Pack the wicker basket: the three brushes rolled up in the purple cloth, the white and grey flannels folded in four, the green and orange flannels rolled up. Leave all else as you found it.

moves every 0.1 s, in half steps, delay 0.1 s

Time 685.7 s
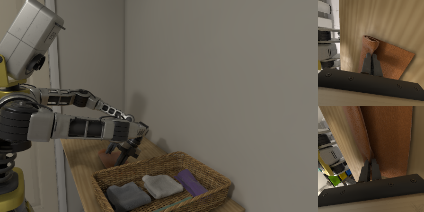C512 R454625485449582473572558539006e465560433 L434624522450582472572557539004e396551537

hold
R498500499500500500514 L498498499502500501516
R495498497 L495496497
R495496497 L493494496
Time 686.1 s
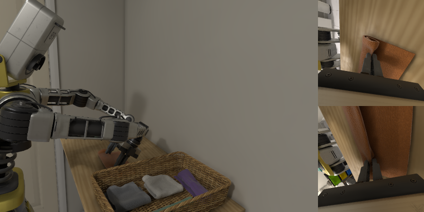C512 R454625484449581472572558539020e465560433 L434624522450582473572557539012e395550537

R496494498501502498500 L495494497500502500500
R504496502505502491500 L504496502504502493500
R512498507509500484500 L512498507508500486500
R518500510510500482500 L518498510510500482500e490474510
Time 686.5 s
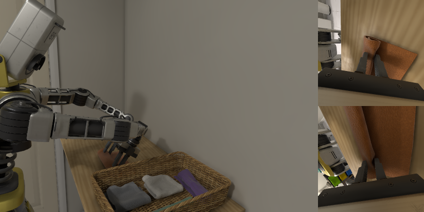C512 R453624484451583474574555539020e466558431 L433623521451583474573555539020e394549539

R518498510510500482504 L517498507511500481504e489474512
R511488504511500481500 L511488506512500479500
R504478500513500477500 L505478503510500478500
R500474500513500477500 L502474501510500478500
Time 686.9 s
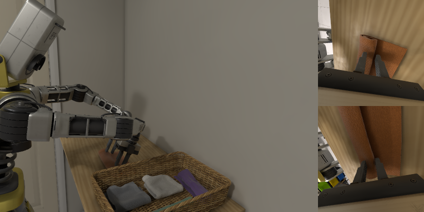C512 R457623486463591480580542543024e469554427 L436622523464591481580541543024e391543542

R500476500512500479512 L500476500513500477512
R492484498513500477500 L493484496514500475500
R483492493513500473500e512466479 L484494491514500474500
R478496490514500471500e509466484 L480500491514500474500e463472518
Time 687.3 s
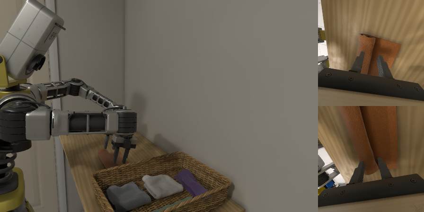C512 R456618486480597489586523546036e473548422 L436617523480598490586522546036e383536547

R478498490514500474500e507472488 L480500491514500474500
R476498489514500474500 L481498489513500473500
R477498487514500474500 L479500488513500473500
R478496490514500474500 L480498491514500474500
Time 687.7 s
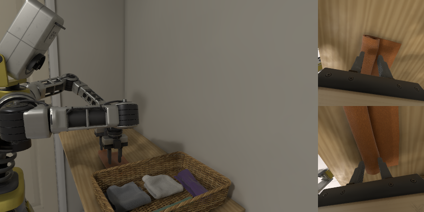C512 R451618483501600500588499547036e475541419 L432617521501600501588499547036e374531551

R480498491514500475500 L482498490514500475500
R487500495509500484500 L489498494509500484500
hold
R500500500
